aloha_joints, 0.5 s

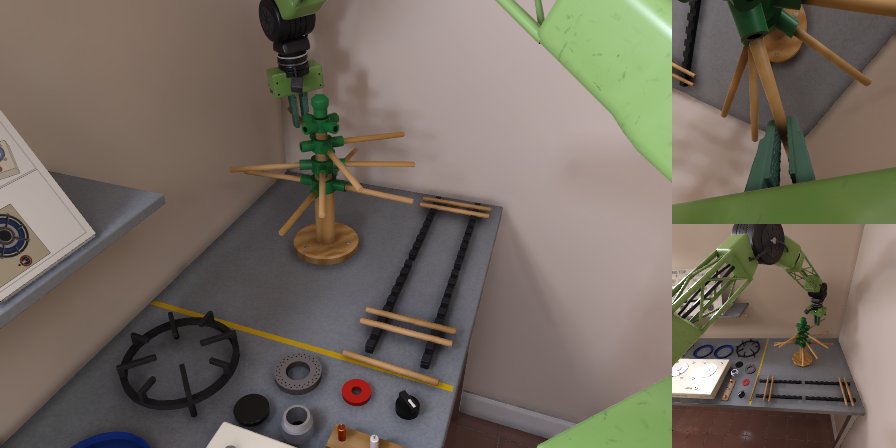R joints -5 58 72 -5 50 -168, 1054 72 242, 2 -7 -100, 6 100 -7, 10. Torso joints 871. Base. Camera 24 465 688, 76 -35 -54, -43 -90 -3
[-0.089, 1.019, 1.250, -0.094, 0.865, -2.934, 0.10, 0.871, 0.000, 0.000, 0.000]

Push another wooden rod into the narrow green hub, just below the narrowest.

[-0.093, 1.005, 1.288, -0.097, 0.850, -2.936, 0.00, 0.871, 0.000, 0.000, 0.000]
